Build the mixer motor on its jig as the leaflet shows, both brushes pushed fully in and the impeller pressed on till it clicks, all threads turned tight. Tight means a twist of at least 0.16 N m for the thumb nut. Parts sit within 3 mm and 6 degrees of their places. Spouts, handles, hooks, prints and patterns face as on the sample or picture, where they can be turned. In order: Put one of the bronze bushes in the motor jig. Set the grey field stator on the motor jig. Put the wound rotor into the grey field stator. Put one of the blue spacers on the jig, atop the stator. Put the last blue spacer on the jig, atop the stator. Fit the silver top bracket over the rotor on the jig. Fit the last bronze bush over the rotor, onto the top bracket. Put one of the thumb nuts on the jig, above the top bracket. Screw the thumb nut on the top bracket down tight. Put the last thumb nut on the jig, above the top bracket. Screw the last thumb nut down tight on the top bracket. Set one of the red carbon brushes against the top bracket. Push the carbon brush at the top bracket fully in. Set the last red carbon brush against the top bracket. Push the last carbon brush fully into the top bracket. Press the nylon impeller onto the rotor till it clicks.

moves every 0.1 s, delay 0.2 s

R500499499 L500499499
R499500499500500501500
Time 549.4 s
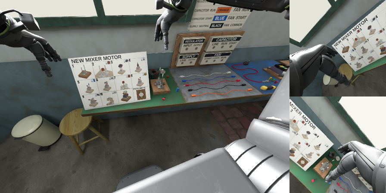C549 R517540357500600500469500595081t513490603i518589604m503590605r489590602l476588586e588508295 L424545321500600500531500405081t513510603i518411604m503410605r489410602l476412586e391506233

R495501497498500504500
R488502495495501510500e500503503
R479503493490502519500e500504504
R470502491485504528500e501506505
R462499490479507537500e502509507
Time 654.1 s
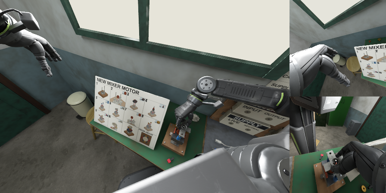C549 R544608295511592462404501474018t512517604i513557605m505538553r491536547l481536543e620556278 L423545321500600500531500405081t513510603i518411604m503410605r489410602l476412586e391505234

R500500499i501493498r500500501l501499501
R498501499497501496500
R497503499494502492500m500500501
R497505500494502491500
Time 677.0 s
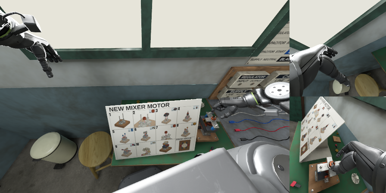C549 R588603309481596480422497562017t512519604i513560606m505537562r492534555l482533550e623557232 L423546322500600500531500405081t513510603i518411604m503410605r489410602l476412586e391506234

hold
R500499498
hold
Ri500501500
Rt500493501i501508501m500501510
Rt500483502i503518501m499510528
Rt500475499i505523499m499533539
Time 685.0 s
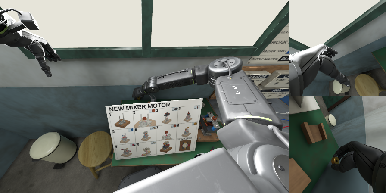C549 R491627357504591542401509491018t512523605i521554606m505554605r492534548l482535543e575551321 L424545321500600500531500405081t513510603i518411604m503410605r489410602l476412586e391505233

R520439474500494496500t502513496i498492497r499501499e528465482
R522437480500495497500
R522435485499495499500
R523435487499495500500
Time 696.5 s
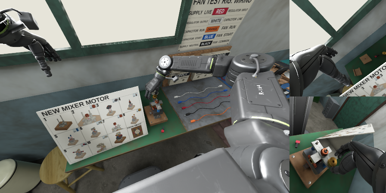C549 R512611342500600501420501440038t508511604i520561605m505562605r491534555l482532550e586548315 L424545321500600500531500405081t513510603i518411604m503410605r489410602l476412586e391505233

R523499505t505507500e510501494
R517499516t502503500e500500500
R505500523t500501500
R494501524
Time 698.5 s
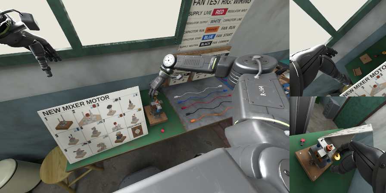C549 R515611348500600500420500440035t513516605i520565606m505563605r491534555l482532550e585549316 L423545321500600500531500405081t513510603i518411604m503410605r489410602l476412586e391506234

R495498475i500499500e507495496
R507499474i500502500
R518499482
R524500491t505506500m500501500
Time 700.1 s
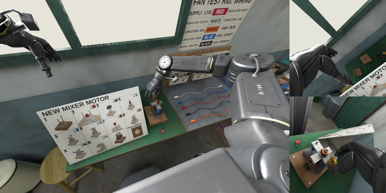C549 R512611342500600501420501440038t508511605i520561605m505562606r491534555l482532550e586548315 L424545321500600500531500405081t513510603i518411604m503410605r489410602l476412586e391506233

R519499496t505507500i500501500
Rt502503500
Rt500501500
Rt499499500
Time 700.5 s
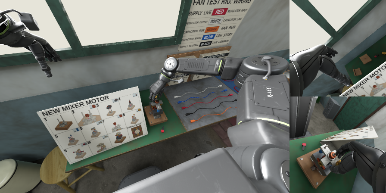C549 R518611340500600501420500440034t514517605i520564606m505562606r491534555l482532550e591548312 L424545321500600500531500405081t513510603i518411604m503410605r489410602l476412586e391506233

Ri501498500
Ri501497500
R504500503
R507500512i500496499e495499503
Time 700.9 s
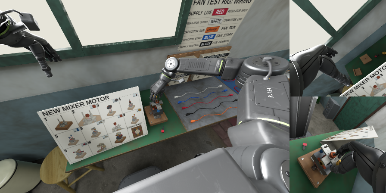C549 R518611340500600500420500440035t513516605i520565606m505562606r491534555l482532550e591548312 L424545321500600500531500405081t513510603i518411604m503410605r489410602l476412586e391506233

R505501520500499500500e490499506
R498501524i500493499e482500511
R488501521i499490499m500498499e478502513
R480501513i500496500e478500512
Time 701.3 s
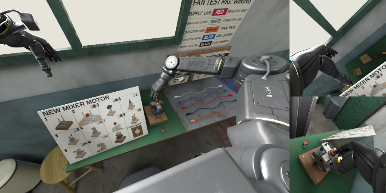C549 R519611345500600500420500440038t513516605i520564605m506569606r491534555l482532550e589548314 L424545321500600500531500405081t513510603i518411604m503410605r489410602l476412586e391506234

R477500502i498493499m499492498
R480500489m500497500
R489499479i499497500m500500501
R501498474i500502501m500501501
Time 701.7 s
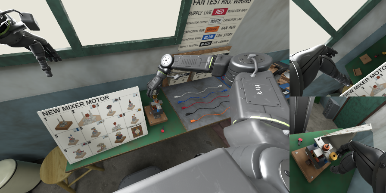C549 R512611347500600500420500440032t513516605i520560605m505561605r491534555l482532550e583548316 L424546321500600500531500405081t513510603i518411604m503410605r489410602l476412586e391505233

R513499478m500501500
R522499486t503503500i500502500
R524499498t505507500e515501491
R521499511i500501500e505500497
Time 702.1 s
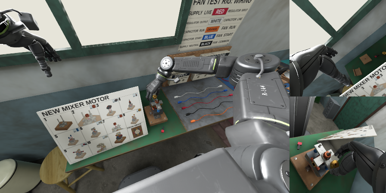C549 R515611340500600500420500440037t511512605i520562606m505562605r491534555l482532550e588548313 L424545321500600500531500405081t513510603i518411604m503410605r489410602l476412586e391505233

R511500520t501502500e494501504
R499501524t500500499e483500510
R489501521t499499500i500493500
R480501513m499493499
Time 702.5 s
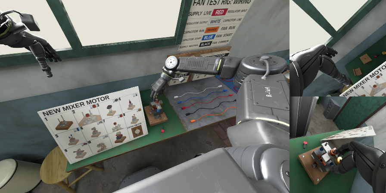C549 R519611345499600500420499440038t513517605i520565606m506569606r491534555l482532550e589548314 L424546321500600500531500405081t513510603i518411604m503410605r489410602l476412586e391506234

R478500502i499494499m499493499
R480500488i498492499m500498500
R489499478i499497499
R501499473i500501500m500501500
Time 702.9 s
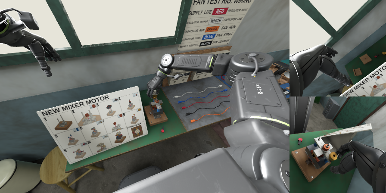C549 R513611347500600500420500440033t512516605i520561605m505562605r491534555l482532550e583547316 L424545321500600500531500405081t513510603i518411604m503410605r489410602l476412586e391505233

R513499478m500501500
R522500487t504504500
R524499498t506507500e515500491
R520499511t504505499e505500497
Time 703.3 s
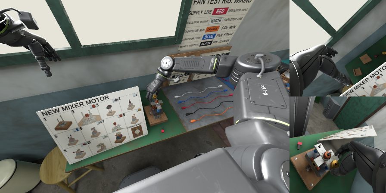C549 R515611340500600501420500440037t510512605i520562605m505563605r491534555l482532550e588547313 L424545321500600500531500405081t513510603i518411604m503410605r489410602l476412586e391505233

R510499520t501501500e495500503
R499501524t499500500e483500510
R489501521t499499500i499493499e478501513
R480501513i500497500m499493499
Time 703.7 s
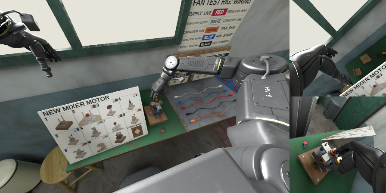C549 R519611345499600500420500440038t513517605i520565605m506569606r491534555l482532550e589548314 L424546321500600500531500405081t513510603i518411604m503410605r489410602l476412586e391506234

R478500501i499494500m500493499
R480500488i499493499m500498499
R489499478i499497500
R501499474i500501500m500501500
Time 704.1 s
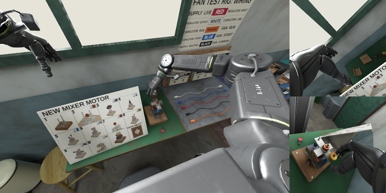C549 R513611347500600500420500440033t513516604i520562605m505561605r491534555l482532550e583548316 L424546321500600500531500405081t513510603i518411604m503410605r489410602l476412586e391506233

R513499478
R522499486e520499488
R524499498t505507500e513499492
R520499511t503505500
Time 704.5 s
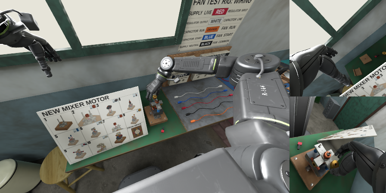C549 R515611340500600501420500440037t511513604i520563605m505562605r491534555l482532550e588547313 L424545321500600500531500405081t513510603i518411604m503410605r489410602l476412586e391506233

R510499520t501501500
R499501524
R489501521t499499500i499493500
R480501513m499493499
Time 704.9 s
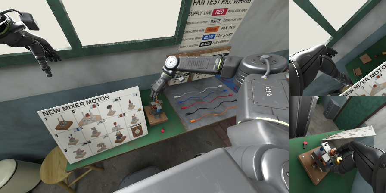C549 R519610345499600500420500440038t513516604i520565605m506569606r491534555l482532550e589548314 L424545321500600500531500405081t513510603i518411604m503410605r489410602l476412586e391506234

R478501502i499494499m499493499
R480500488i499493499m500498500
R489499478i500498499e503496498
R501498473i500501500m500501500e512494493
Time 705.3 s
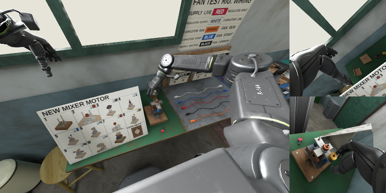C549 R512611347500600500420500440033t513516604i520562605m505562605r491534555l482532550e583548316 L424545321500600500531500405081t513510603i518411604m503410605r489410602l476412586e391505233

R513499478
R522500486t504503500
R524499498t505507500
R521499511t503505500
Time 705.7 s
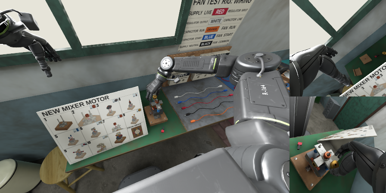C549 R516611340500600501420500440036t512514605i520562605m505562605r491534555l482532550e588547314 L424545321500600500531500405081t513510603i518411604m503410605r489410602l476412586e391506233

R511500520t501502500
R499501525t499500500
R488501522t499499500i500492500
R480501513m499493499
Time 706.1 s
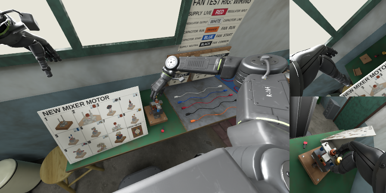C549 R519611345499600500420500440038t513517605i520565605m506569606r491534555l482532550e589548314 L424545321500600500531500405081t513510603i518411604m503410605r489410602l476412586e391506234

R478500501m500493499e484497508
R480500488i498492499m500498500e491495504
R489499478i499497499e503496498
R501499474i500501500m500501500e512495493
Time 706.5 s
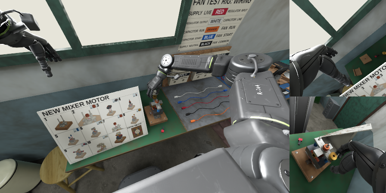C549 R512611347500600500420500440033t512516605i520561605m505562605r491534555l482532550e583548316 L424546321500600500531500405081t513510603i518411604m503410605r489410602l476412586e391505233

R513499478m500501500e518499490
R522500486t503503500e519500489
R524499498t507507500
R521499511
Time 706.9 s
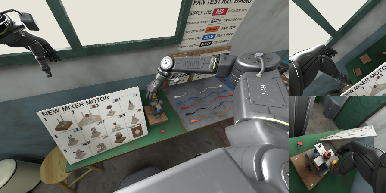C549 R516611340500600501420500440036t511514605i520562605m505563605r491534555l482532550e588547314 L424545321500600500531500405081t513510603i518411604m503410605r489410602l476412586e391506233

R511500520t501502500
R499501524t499500500
R489501522t499499500i499492499
R480501514m499493499
